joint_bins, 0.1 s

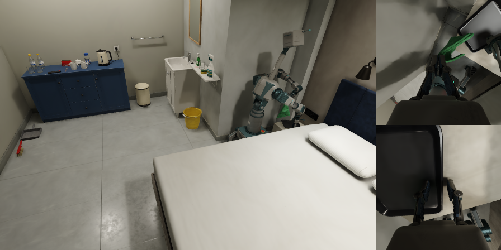R joints 77 3 -108 43 79 -56 72, 571 -58 362, -1 -3 -100, -40 -92 3, 40. L joints 116 13 -107 99 92 -101 104, 490 86 707, 0 47 -88, 34 -83 -44, 2. Torso joints 132. Base. Camera -1431 -1812 1956, 25 79 -57, 95 -30 0

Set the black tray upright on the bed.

128 127 129 126 129 127 126 77 128 128 128 128 128 128 128 0 128 128 128 128
